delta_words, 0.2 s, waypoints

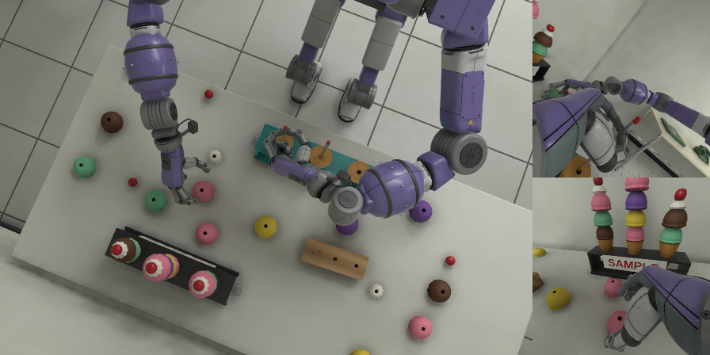R -172 1439 178, 53 82 -21, -37 0 -93, 66, tips 15 6 124, 24 87 126, 7 87 126, -10 40 66. L 32 1264 281, -14 24 96, 99 0 14, 0, tips 18 -35 106, 19 -53 108, 7 -45 64, -10 -42 56. Base. Camera 2256, 0 99 13, 100 0 0

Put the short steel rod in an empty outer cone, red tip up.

R right 0 open 1t500500500i500499500m500500500r500500500 L right 1 down 1 near 1 tipaway 0t501496498i501504498m500500500r500500501 B500500500
